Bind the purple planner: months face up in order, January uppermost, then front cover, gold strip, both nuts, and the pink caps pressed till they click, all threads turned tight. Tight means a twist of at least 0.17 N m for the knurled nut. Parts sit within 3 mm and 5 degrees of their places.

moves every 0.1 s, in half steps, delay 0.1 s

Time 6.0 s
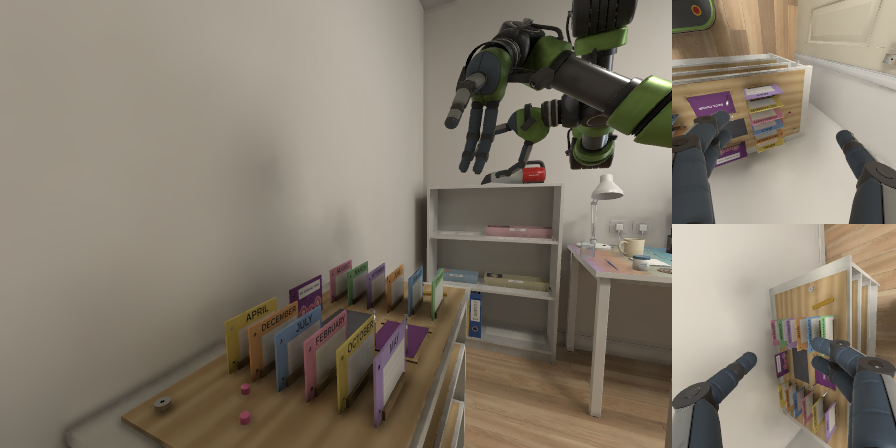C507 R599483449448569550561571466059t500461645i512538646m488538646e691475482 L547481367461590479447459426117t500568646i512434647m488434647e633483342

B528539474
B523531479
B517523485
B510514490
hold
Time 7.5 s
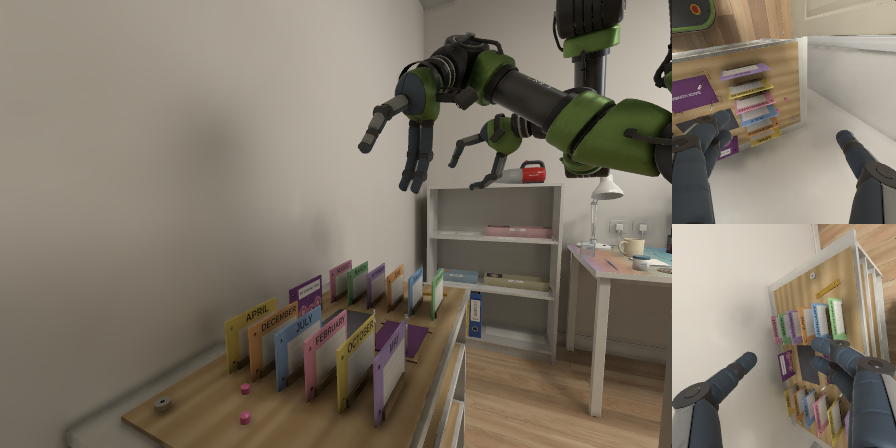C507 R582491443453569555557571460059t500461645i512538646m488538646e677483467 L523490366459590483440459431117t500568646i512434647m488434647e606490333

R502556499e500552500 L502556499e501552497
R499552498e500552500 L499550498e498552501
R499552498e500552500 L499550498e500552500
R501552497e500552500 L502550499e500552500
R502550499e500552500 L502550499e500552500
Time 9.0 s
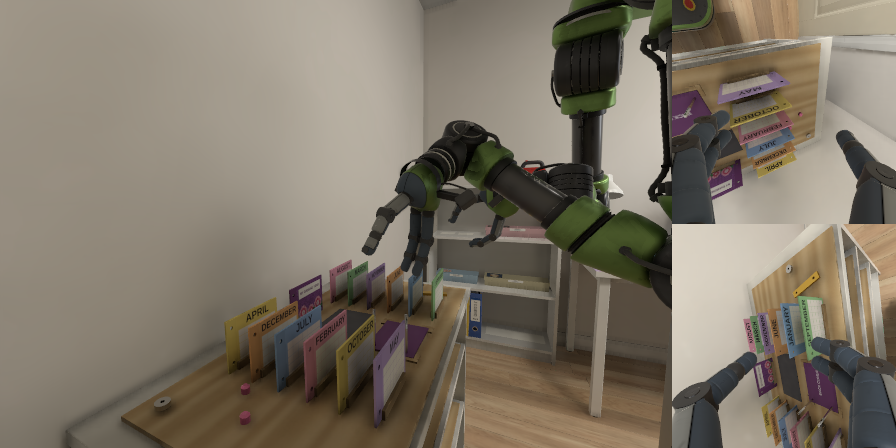C507 R583526443453569555557571460059t500461645i512538646m488538646e677517467 L524524367459590483440459431117t500568646i512434647m488434647e607524332

R501534497e497550497 L500534500e494550507
R501522497e497536497 L502522499e495534504
hold
hold
hold
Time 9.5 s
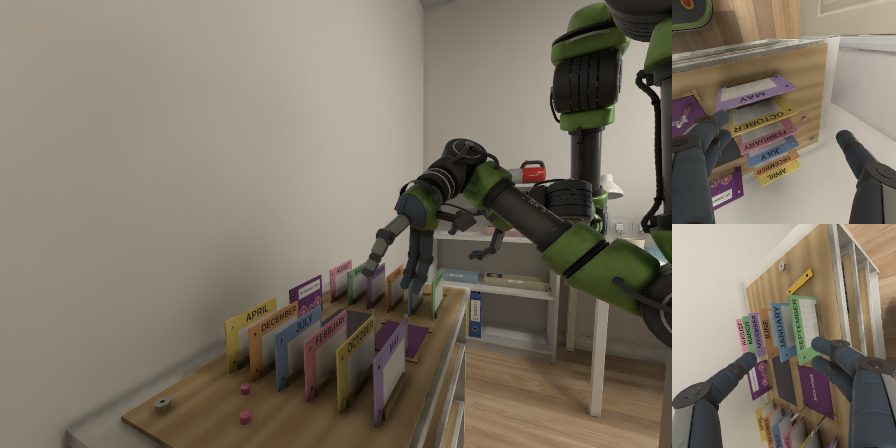C507 R583533443453569555557571460059t500461645i512538646m488538646e677526466 L523531366459590483440459431117t500568646i512434647m488434647e606533333

R489502496496498500500t500503500i500497500m500497500 L503502503499504498500
R472504491490496498500t500512500i500488500m500488500 L505504511498510496500
R442506483481492498500 L506506523498522492500
R416508475473488495500t500512500i500488500m500488500 L508510532497530488500
R394510470464486494500t500512500i500488500m500488500 L509512540498538486500
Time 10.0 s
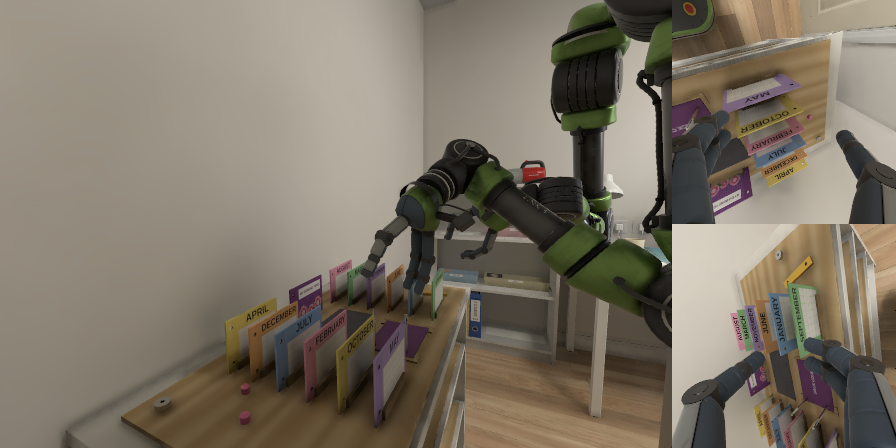C507 R576534441452573548559568456039t500471645i512528647m488528647e677527463 L524532369460591485434461436117t500568646i512434647m488434647e606533333

R381510466461484496500t500506500i500495500m500495500 L511512543498542486500
R376510464461484496500t500508497i500493498m500493498 L510512546497544484500
R376510464461482496500t500503500i500497500m500497500 L510512546497544484500
R376510464458482495500t500503500i500496500m500496500 L510512546497542484500
R374512465458482495500t500501502i500497501m500497501 L513512547497542484500
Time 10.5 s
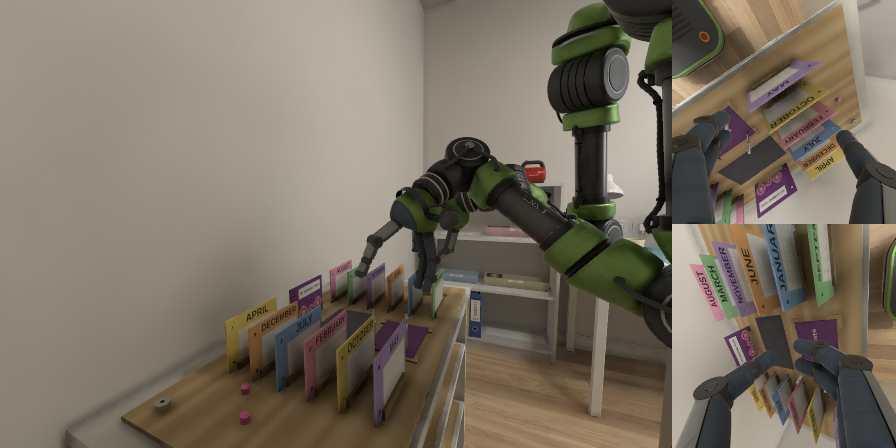C507 R551537433452585521568551447019t500482644i512518646m488518646e664532445 L526535379468595494413468461117t500568646i512434647m488434647e606533332

R374512465458482495500t500509497i500493498m500493498 L513512547495542485500
R376512464460482494500t500501500i500499500m500499500 L513514547495544485500
R376512464460484494500 L511514548498544486500
R376512464458484495500t500496502i500502501m500502501 L511514548497544484500
R376512464458484495500 L511516548497544484500
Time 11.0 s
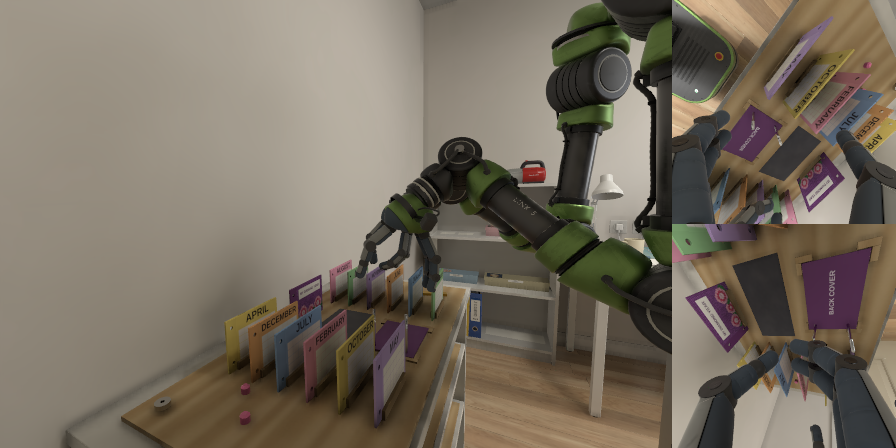C507 R524540425456589488577530443013t500485645i512515646m488515646e641533437 L529538389478598499403478492117t500568646i512434647m488434647e604533334

R376514464458482495500 L513520547497542484500
R376516464460482494500 L514530551497542484500
R378518464460484494500 L513542553497542484500
R380526465463486495500 L515556557497544484500
R385534465468488497500 L513566558497542484500
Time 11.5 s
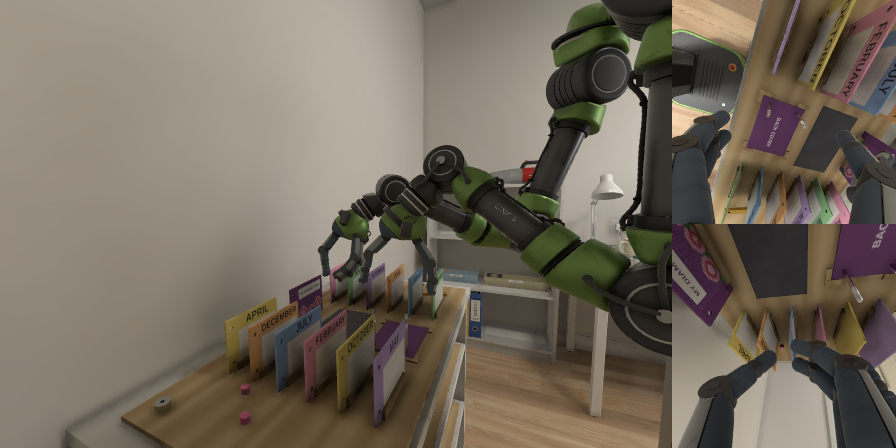C507 R496543417463582457584510447015t500483646i512516646m488516646e616527436 L531545400491600501403491524117t500568646i512434647m488434647e602533338

R398538470475490498500 L513564553498538486500
R418534474481492498500 L512556545499532489500
R445524481488496499500 L510536531501522493500
R473514488 L507520516500512496500
R490506493498500501500 L505506506
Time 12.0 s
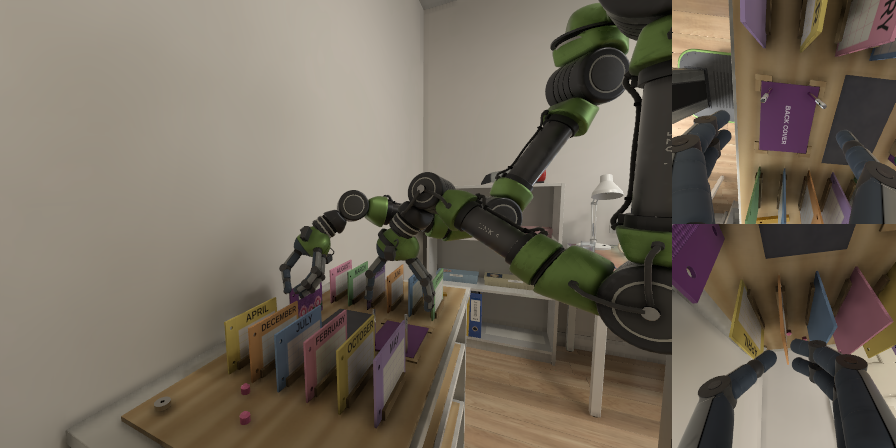C507 R477550411468575442588500452015t500483646i512516646m488516646e597517437 L533557410500600500412500547117t500568646i512434647m488434647e600534340

hold
R502498499
hold
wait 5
R504498500 L503498501
hold
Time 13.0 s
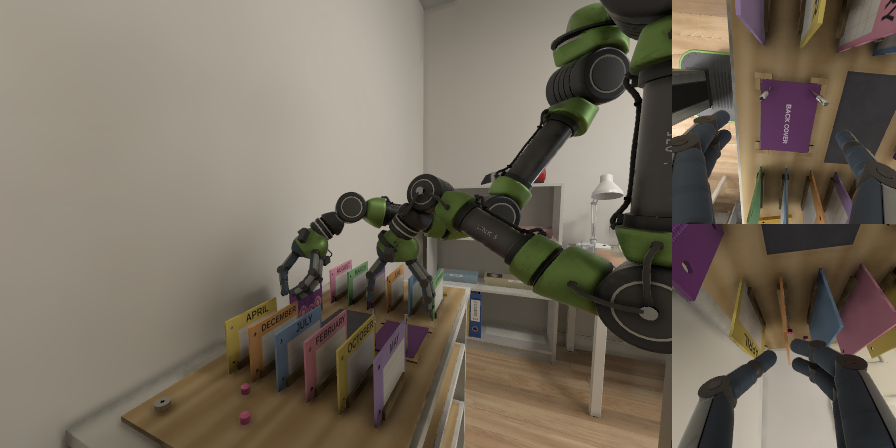C507 R477551411468575442588500452015t500483646i512516646m488516646e596516437 L534557411501600500412500548117t500568646i512434647m488434647e600534340

hold
hold
L503500501
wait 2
R501506497
R499518494
R496538486500498500500
R496550482t500504500i500496500m500496500
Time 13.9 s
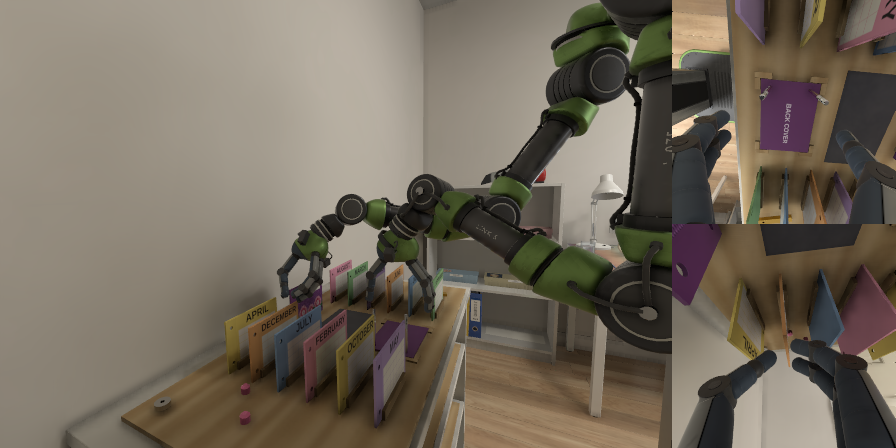C507 R476553410468575442588500452015t500483646i512516646m488516646e596516437 L534557411501600500412500548117t500568646i512434647m488434647e600534340

R496548482t500505500
R498538486t500505500i500495500m500495500
R498522492498500501500t500505500i500495500m500495500
Rt500505500i500495500m500495500
Rt500505500i500495500m500495500
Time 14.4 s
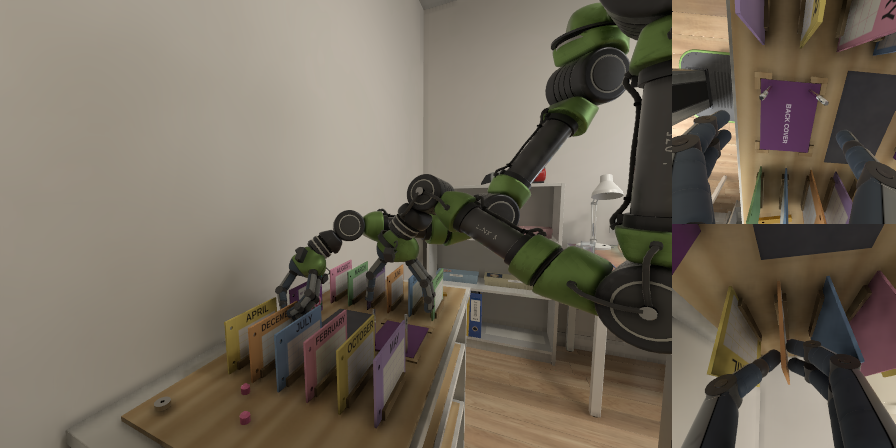C507 R475561407469574441588500453003t500489646i512510647m488510647e595515436 L534557411501600500412500548117t500568646i512434647m488434647e600534340

Rt500501500i500499500m500498500
Rt500506497i500496498m500496498
R503496501t500513493i500491495m500491495
R503486501t500517491i500487494m500487494
R504468505 L503496501
R511444519496500495500 L504488505502502505500
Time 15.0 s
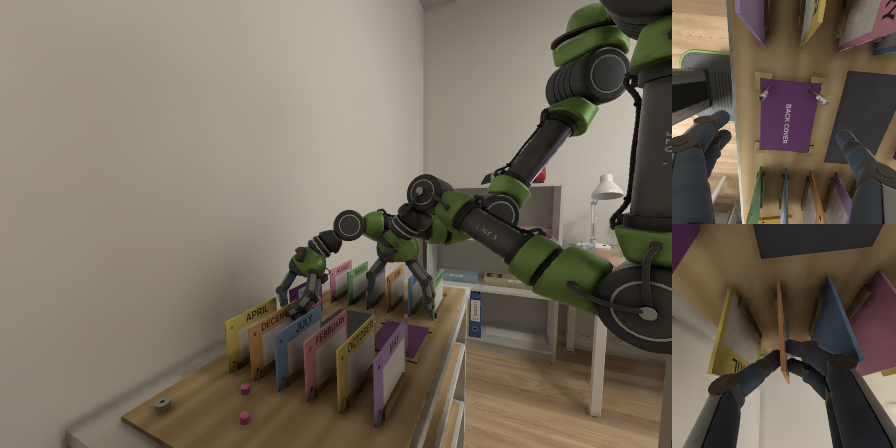C507 R475560407469574441588499453000t500492645i512508646m488508646e595515436 L534557411501600500412500548117t500568646i512434647m488434647e600534340

R519428537491500489500 L507476510505502511500
R534424566480500481500 L509458520510506522500
R546432587475498474500 L511438528512508532500
R556442602469498470500 L511426534516510539500
R560448602468498468500 L510422537517510541500
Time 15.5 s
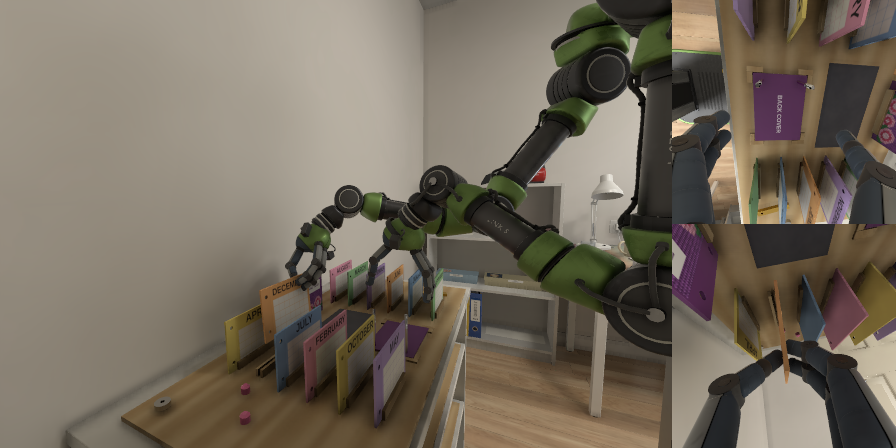C507 R481546419477570433587484453000t500493645i512508646m488508646e595515441 L534549415487599506415486551117t500568646i512434647m488434647e601533338

R566458597467498467500 L500432538517510543500
R573468588467498467500 L488448536517510543500
R581482577469498466500 L469468534518510544500
R587492570469498466500 L457486531517510543500
R591498564470498468500 L445496529520510544500
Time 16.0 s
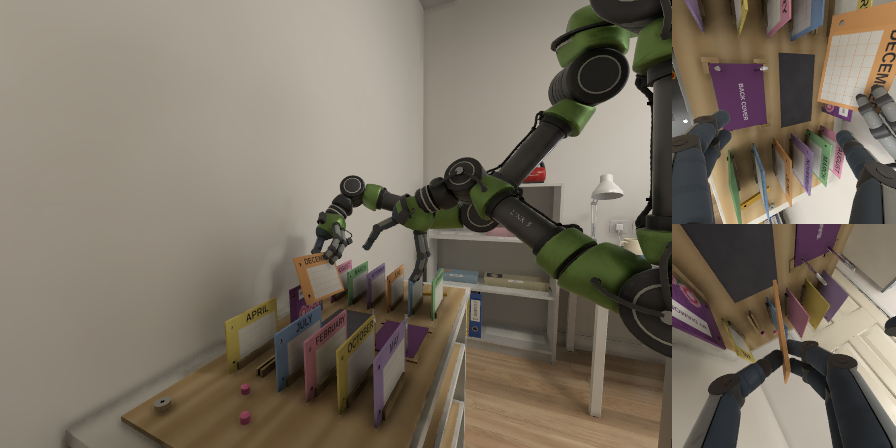C507 R497539438493556417580453462000t500493645i512508646m488508646e596515453 L531537423458588520429454553117t500568646i512434647m488434647e603533333

R592500561468498468500 L443500530519510542500
R582502555471498471500 L451502527517510538500
R569500545476500476500 L460500523513508534500
R546500529484500483500 L474500514509506524500
R527500516 L485500507
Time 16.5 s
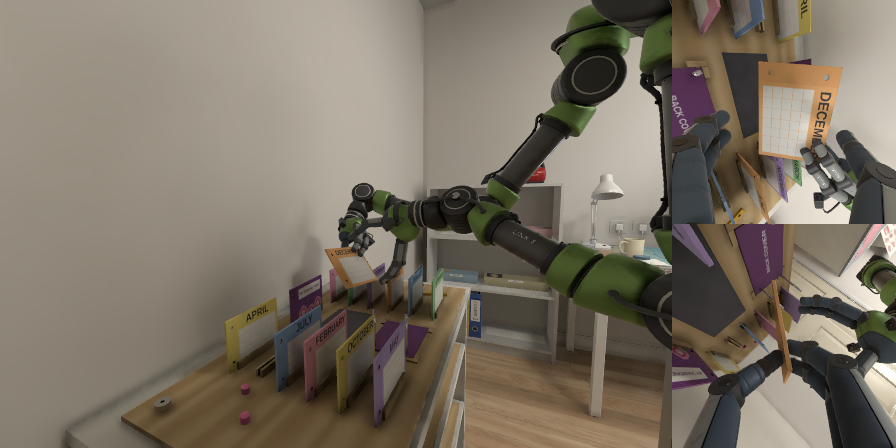C507 R514539450503538407567431474000t500493645i512508646m488508646e602517461 L519537429437570533448430550117t500568645i512434647m488434647e605533330

Rt500514493i500487494m500486493 L495500502502502505500
R505498502499498498500
hold
R502498499
hold
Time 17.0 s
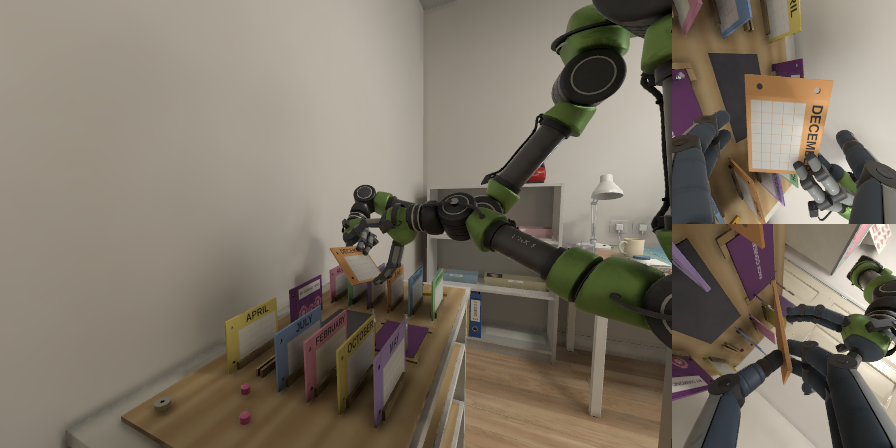C507 R516539451505535406565428476000t500493645i512508646m488508646e603517462 L518537430435567535452428549117t500568645i512434647m488434647e606532329

hold
hold
hold
R501500497
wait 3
L492508506500498500500
L482518515501496497500
L473526519
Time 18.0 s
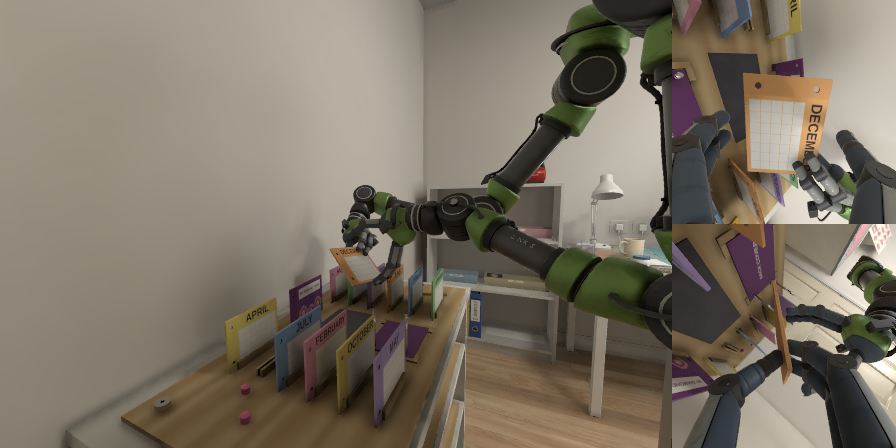C507 R516539451505535406565428476000t500493645i512508646m488508646e603517462 L517538431435567535452428549117t500568645i512434647m488434647e606532330

L473526519
L481518511500498500500
hold
L500500500
Lt500496500i500503500m500503500
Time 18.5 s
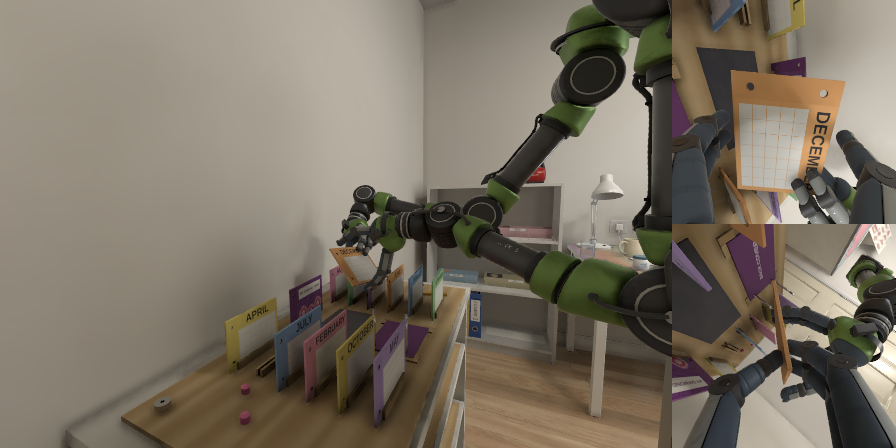C507 R516539451505535406565428476000t500493645i512508646m488508646e603517462 L513542434435568534450428548117t500568645i512434647m488434647e603533334

Lt500488500i500511500m500511500
L502500499t500488500i500511500m500511500
Lt500496500i500501500m500501500
R502498499 Lt500497501i500501501m500501501
Lt500490502i500507502m500507502
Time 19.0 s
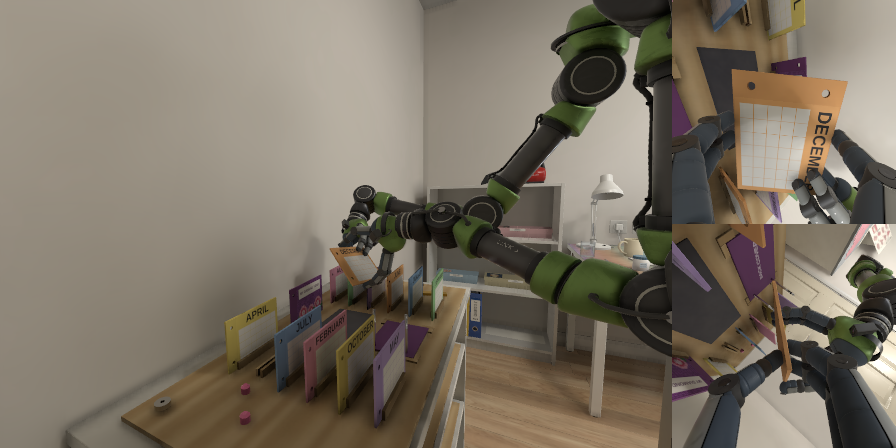C507 R516539451505535406565428477000t500493645i512508646m488508646e603517462 L513542434435568534450428548103t500560645i512440647m488440647e603533334

Lt500483502i500514502m500514502
hold
Rt500510495i500490495m500490495 Lt500482501i500515501m500515501
R501498502t500504499i500496499m500496499
R502496504t500499500i500501500m500501500
R502494510504500500500t500498500i500502500m500502500
R501490517510498502500t500497500i500503500m500503500
R499482531521494503500t500496500i500504500m500504500 L506500495498500496500
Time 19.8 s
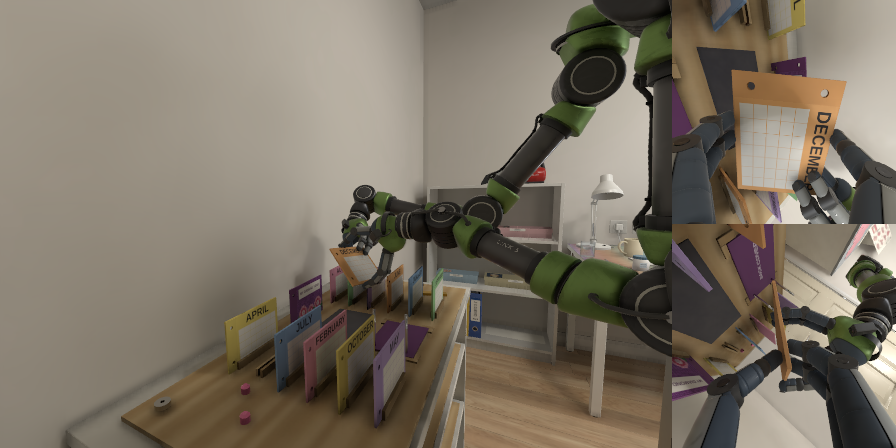C507 R516539451505535407565428476002t500490645i512510647m488510647e602517462 L513542434435568534450428548100t500558646i512441647m488441647e603533334

R499478542530492504500t500495500i500505500m500505500 L511502491495498489500
R501480541537490505500t500495500 L521506479493494479500
R503490531543488507500 L530508473488492470500
R507498516543488507500 L537510465485492463500
R508504507545488506500 L542512463483492459500
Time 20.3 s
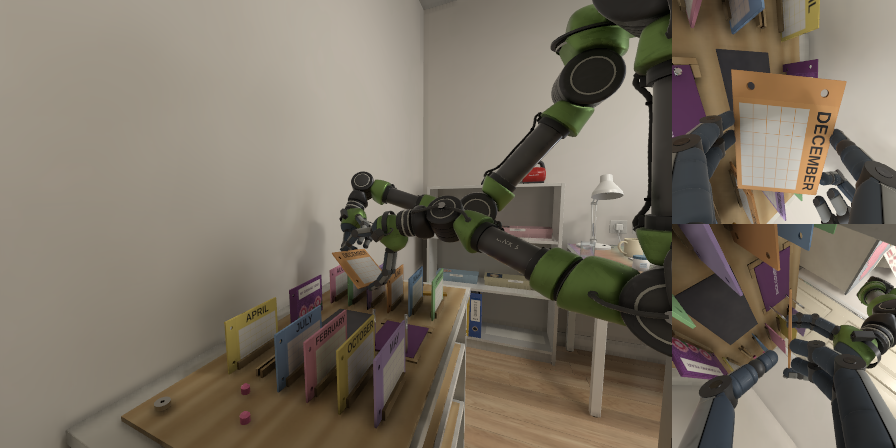C507 R516536459508555417569437465013t500484645i512515647m488515647e599514463 L515544431441575529442435549100t500558646i512441647m488441647e603533334

R510508502545488506500 L543514460483492457500
R512508501545488506500 L543514460482492456500
R511510499543488507500 L542514461482492456500
R512510501543488507500 L540516462482490456500
R511510499543488507500 L539526465483490457500
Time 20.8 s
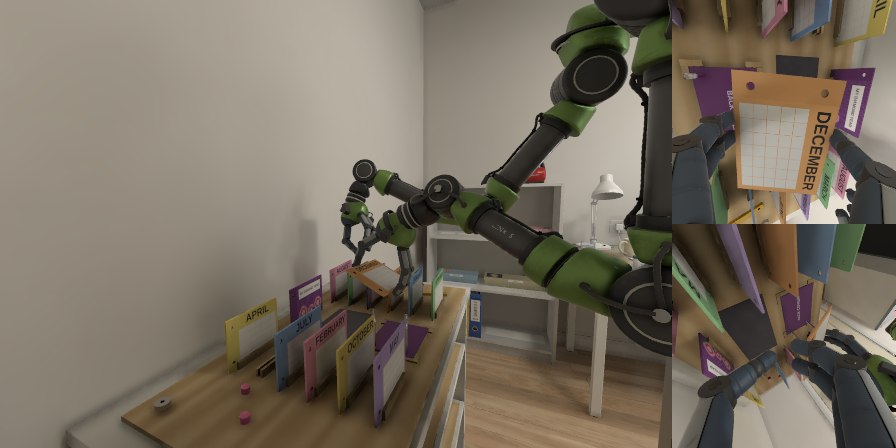C507 R518538461512579440575454453014t500484645i512515647m488515647e600516458 L525547422467593516422463551100t500558646i512441647m488441647e601533337

R511510499545488506500 L535536466481490458500
R511510499545488506500 L530546469483492462500
R511510499545488506500 L523550474486494469500
R511510499543488507500 L514538483493494479500
R513510500543488507500 L507522492497496488500
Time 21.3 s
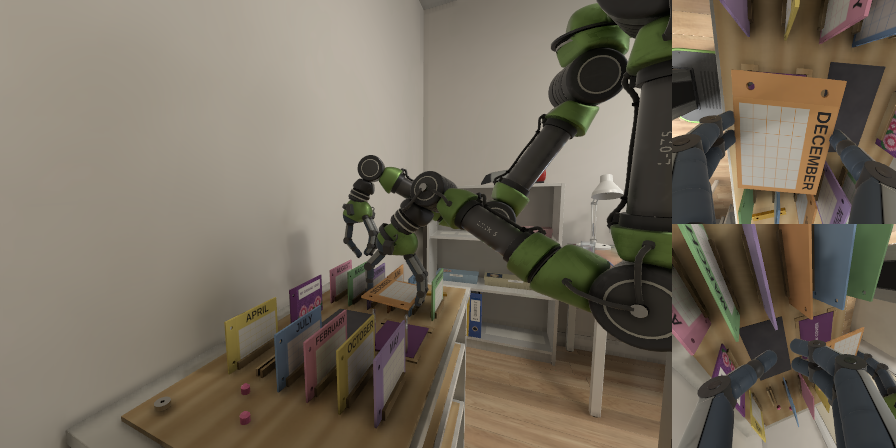C507 R520541462512595470582474448014t500484645i512515647m488515647e604520451 L532556415495600502413495549100t500558646i512441647m488441647e599534341

R513518500545488506500 L504508498498498495500
R513526500542488505500
R511536499539490504500
R512540501533492505500
R509532500521494503500
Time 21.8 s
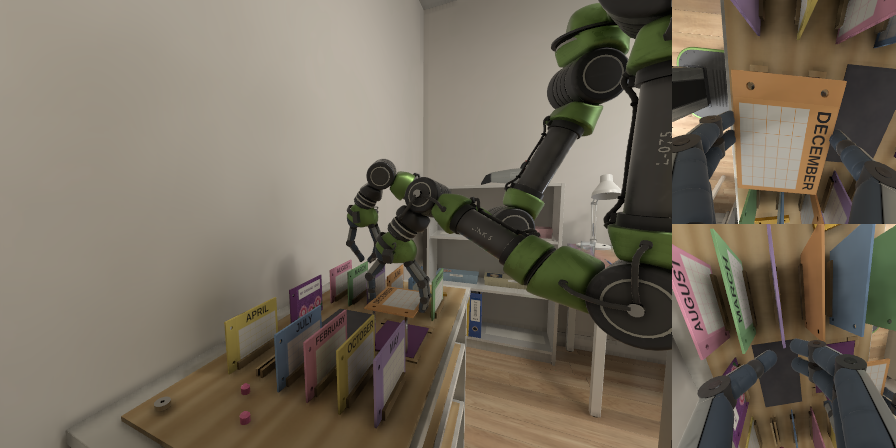C507 R522546463509600502587493451014t500484645i512515647m488515647e611524444 L533559414500600500412501547100t500558646i512441647m488441647e598534342

R507520501512496503500
L502498499
R502502499
hold
hold
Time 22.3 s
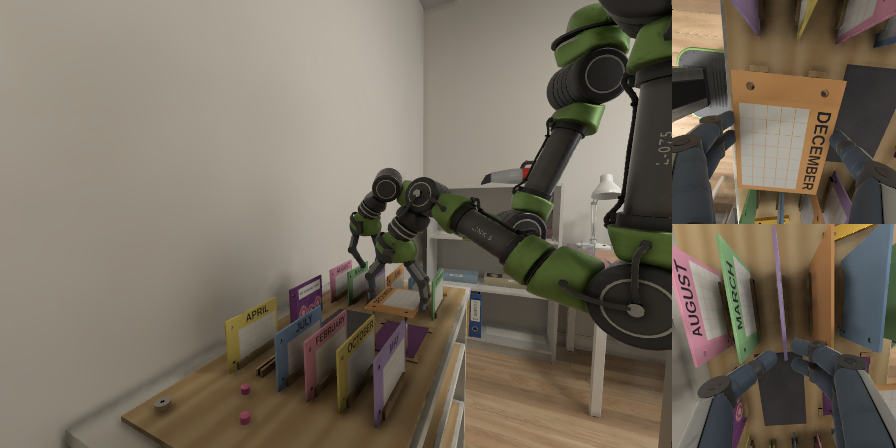C507 R523551464507599512588500453014t500484645i512515647m488515647e615526442 L533559414500600500412500547100t500558646i512441647m488441647e598534342

R502510499 L502498499502500499500
R502524499 L502500499
R503546501 L502506499
R503560501t500504500i500496500m500496500 L502518499
R503560501i500495500m500495500 L502538499
R502546499t500504500i500495500m500495500 L502558499
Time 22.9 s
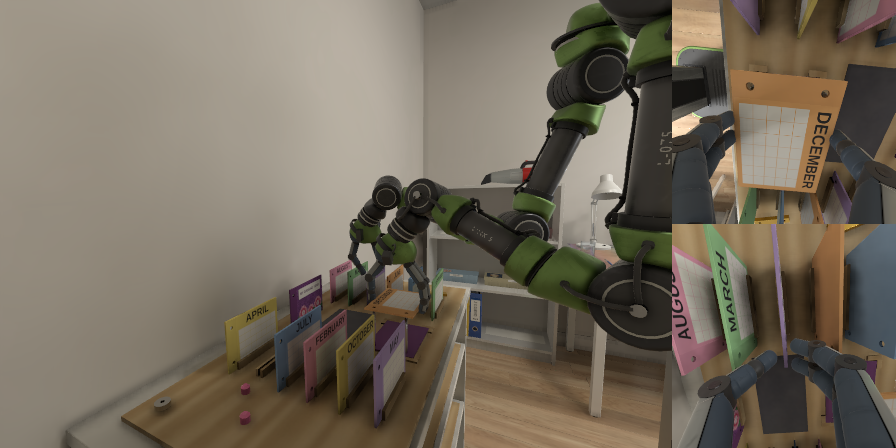C507 R523557464507599512588500453013t500484645i512515647m488515647e617527442 L533560414501600500412501547100t500558646i512441647m488441647e599534342

R502524499t500504500i500495500m500495500 L502578499
Rt500504500i500495500m500495500 L502588499
R502502499t500504500i500495500m500495500 L504578498i500509501m500516501
Rt500501500i500498500m500498500 L504564498t500488501i500506501m500511501
Rt500506497i500496497m500495497 L502538499t500498501i500503501m500499501
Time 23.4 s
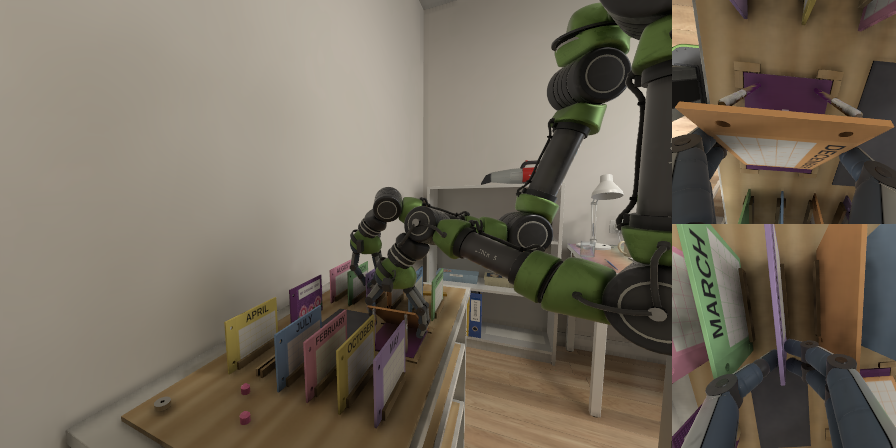C507 R523563464507599512588500453001t500490646i512508647m488508647e618528442 L533575414501600500412500547092t500555646i512445647m488446647e601533339

Rt500512494i500491495m500491495 Lt500505500i500500501m500493500
Rt500516491i500488494m500488494 L500512496503500501500t500506500i500499501m500493500
Rt500515492 L500506496t500506500i500498501m500494500
Lt500505500i500497501m500495500
Lt500508500i500493500m500494500
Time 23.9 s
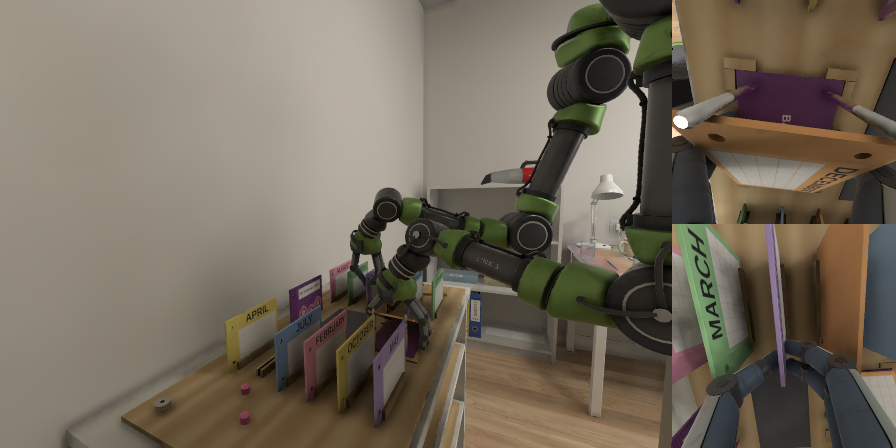C507 R523564464507599512588500453000t500492644i512507646m488507646e618528442 L533579414501600501412500547103t500560646i512441647m488439647e601533338

Lt500508500i500493500m500497500
Lt500507499i500494499m500499499
Li500496499
R502496499 L501498497t500501500i500499500m500499500
R502482499 L502488499t500494502i500505502m500502501
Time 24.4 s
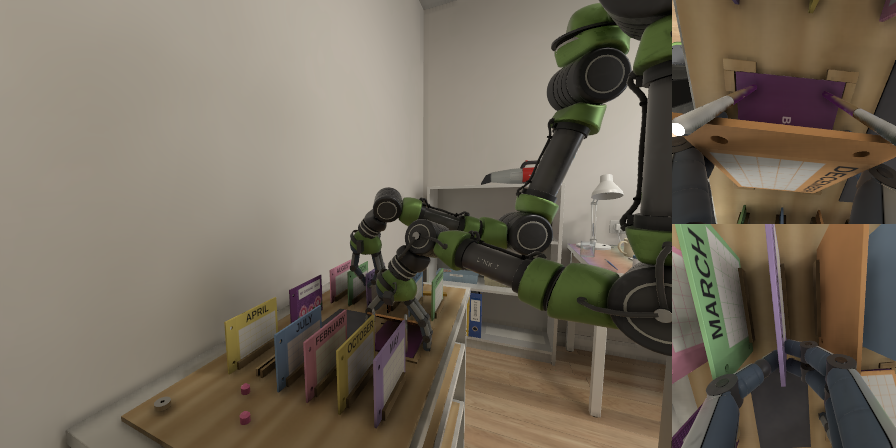C507 R523563464507599512588500453000t500492644i512507646m488507646e618528442 L533580414501600501412500547121t500570645i512431646m488434647e602533338

R501464497 L502474499t500492502i500507502
R492432488496502495500 L503448503502502504500m500503501
R485406476490502492500 L504428509503504507500t500494501i500505501m500503501
R473388460483504488500 L510422522506506517500t500504499i500498499m500498499
R465386448477504484500 L515428533508510527500
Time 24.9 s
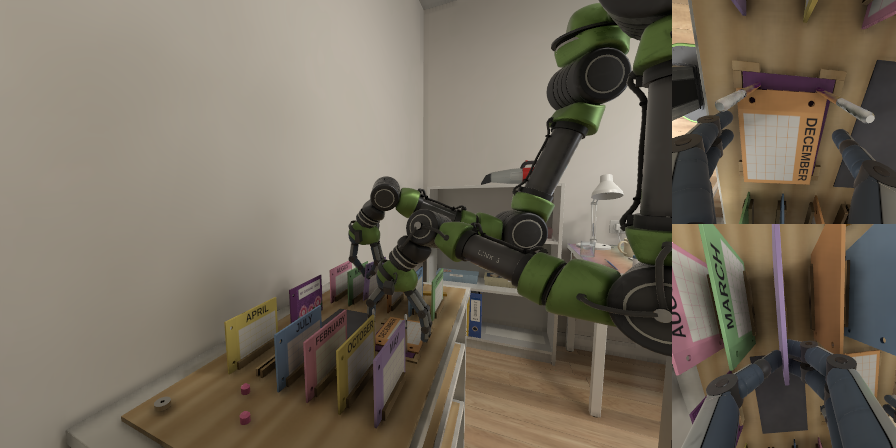C507 R522554462509599510588497452000t500492644i512508646m488507646e614526442 L533573414499600502412498548109t500563647i512437648m488436648e601533338

R459396440472506478500 L518436540511512534500
R457412440468506473500 L519442542512514536500i500498499
R460440446464506470500t500513494i500487494 L516444543512514536500
R462466456463506471500 L513446543512514536500
R465484463461506472500 L503446540512514536500
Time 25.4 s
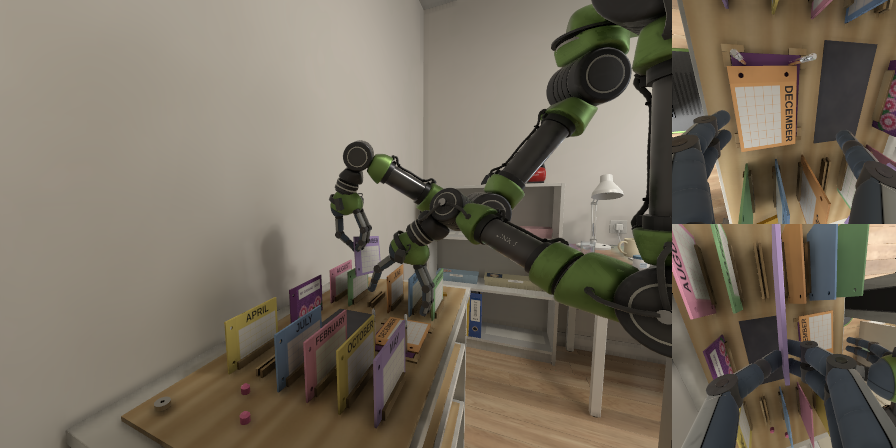C507 R513534450525596489584473452000t500492644i512508646m488507646e592513443 L536558423476597510420475554117t500568646i512434647m488434647e602533334

R467494467461506472500 L492448535512514536500
R467496467461508472500 L477450531512512536500
R467498467463508473500 L466452527512512536500
R471498469467506476500 L459454525512512536500
R475500474473506479500 L456454524512514536500
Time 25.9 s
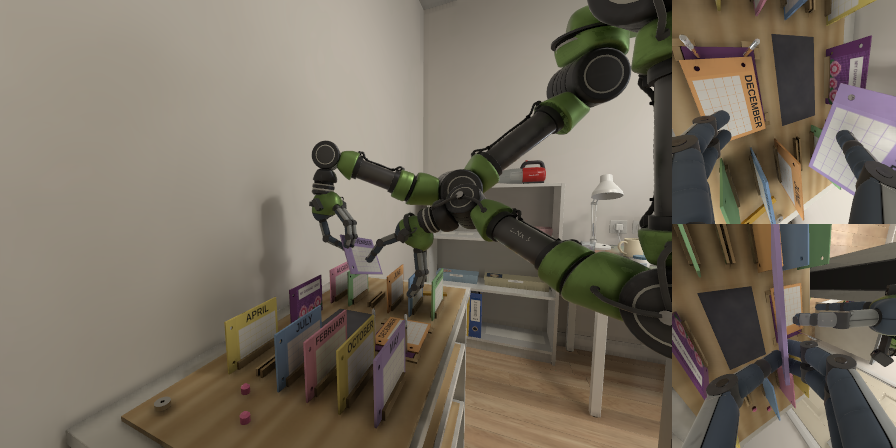C507 R506532442543581461572443461000t500492644i512507646m488507646e578498447 L532547431453586521435450558117t500568646i512434646m488434647e602533332

R485500482481504487500 L455454523512514536500
R493498490 L457454522512514536500
L463460521511512533500
L469466519508510527500
L479478512507506519500
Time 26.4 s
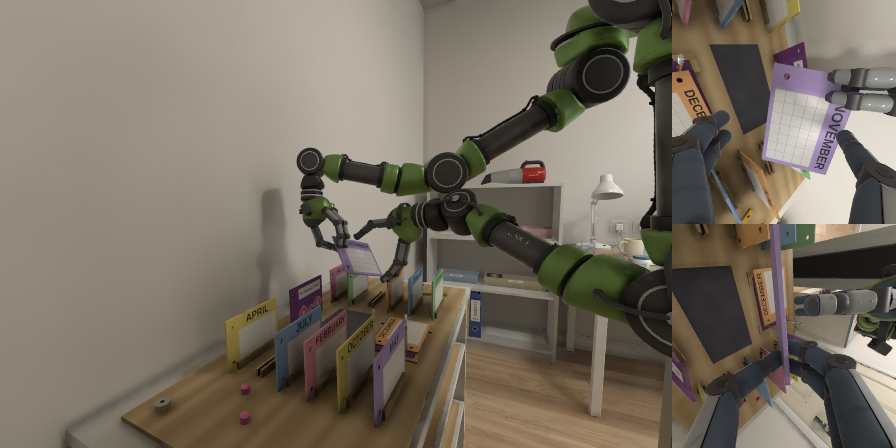C507 R502532438550571450565431467000t500492644i512507646m488507646e571489449 L522537436436569534457431558117t500568646i512434646m488434647e603533332

R502500499500500500500 L487486506
L496494502502502505500
R502498499
L503498501
hold
